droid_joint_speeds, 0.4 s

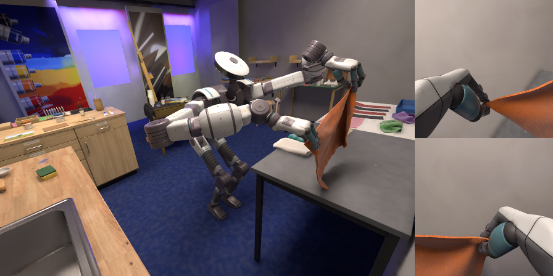R joints 128 67 -82 120 46 -51 96, 809 -222 1045, 44 50 -75, 89 -33 31, 0, tips 20 47 154, 31 62 155, 4 60 154. L joints 143 39 -76 107 52 -91 45, 815 117 1206, 39 29 -87, -92 22 -34, 0, tips 23 -47 153, 32 -64 155, 5 -57 153. Torso joints 280. Base. Camera 1070 -965 1407, -72 56 -41, 64 76 -8

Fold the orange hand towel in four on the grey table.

[0.26, -0.06, 0.07, -0.09, 0.42, -0.22, -0.56, 1.00, 0.000, 0.000, 0.000, 0.000, 0.000, 0.000, 0.000, 0.000, 0.000, -0.12, 0.21, 0.11, 0.14, 0.07, 0.10, 0.31, 1.00, 0.000, 0.000, 0.000, 0.000, 0.000, 0.000, 0.000, 0.000, 0.000, 0.003, 0.000, 0.000, 0.000]
